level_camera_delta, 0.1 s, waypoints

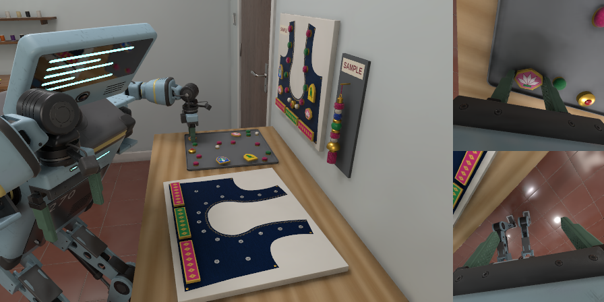R -294 372 502, 0 100 0, -36 0 -93, 110. L -164 570 1341, 0 100 0, 25 0 -97, 48. Base. Camera 590, -1 43 90, 100 1 0

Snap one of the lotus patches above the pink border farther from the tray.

R500500501 L500460490500500500490 B500500500
